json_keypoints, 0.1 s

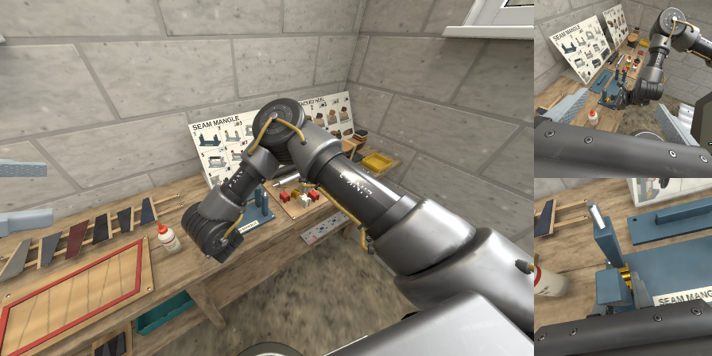R 514 45 856, 68 18 -71, 26 -97 0, 25. L 376 212 1217, 42 -75 -51, -88 -47 -3, 110. Base. Head -17 40. Camera 132 -25 1377, 73 -22 -65, -29 -96 0
{"right": {"points": [431.8, 23.1, 940.8, 507.8, 67.0, 855.9, 519.6, 23.2, 855.9]}, "left": {"points": [325.7, 302.1, 1278.0, 318.3, 181.4, 1214.6, 433.2, 242.2, 1219.0]}, "base": [0.0, 0.0, 0.000], "head": [-0.297, 0.702]}

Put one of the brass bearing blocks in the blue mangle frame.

{"right": {"points": [430.9, 23.6, 937.0, 510.4, 55.0, 852.2, 515.5, 35.7, 852.2]}, "left": {"points": [324.9, 302.7, 1278.1, 317.5, 182.0, 1214.8, 432.4, 242.7, 1219.2]}, "head": [-0.299, 0.705]}
